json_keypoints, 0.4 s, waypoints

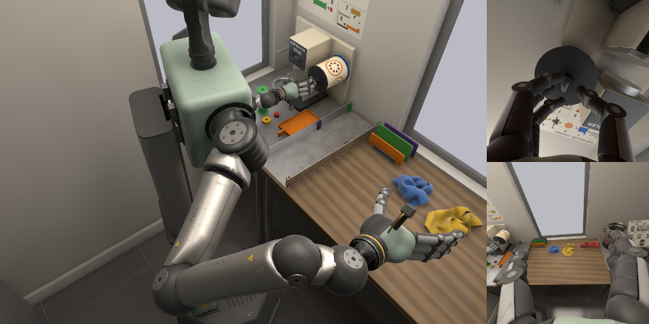R 323 -552 673, 90 32 -29, 33 -94 -3, 126, tips 0 -75 145, 23 74 147, 0 74 147, -23 74 147. L 608 446 212, 97 22 -3, -22 93 -29, 33, tips 0 22 144, 23 -13 144, 0 -29 147, -23 -10 143. Base. Camera -100 -846 1317, 18 64 -75, 95 -32 -4
{"right": {"points": [214.7, -590.5, 708.0, 298.7, -482.9, 674.8, 346.8, -620.8, 670.9], "thumb": [0.0, -75.3, 145.1], "index": [23.0, 73.6, 146.7], "middle": [0.0, 73.6, 146.7], "ring": [-23.0, 73.6, 146.7]}, "left": {"points": [491.3, 419.6, 216.4, 602.5, 470.6, 204.6, 614.1, 421.4, 219.8], "thumb": [0.0, 21.5, 144.2], "index": [23.0, -12.9, 144.0], "middle": [0.0, -28.9, 147.2], "ring": [-23.0, -9.6, 142.9]}, "base": [0.0, 0.0, 0.000]}

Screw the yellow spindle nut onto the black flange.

{"right": {"points": [212.2, -590.8, 708.2, 296.3, -483.3, 675.2, 344.3, -621.2, 671.4]}, "left": {"points": [451.0, 406.0, 223.3, 545.2, 479.2, 180.9, 577.1, 412.0, 213.6], "thumb": [0.0, 38.9, 144.6], "index": [23.0, -36.6, 146.3], "middle": [0.0, -41.8, 146.8], "ring": [-23.0, -36.3, 146.2]}, "base": [0.0, -0.1, 0.000]}
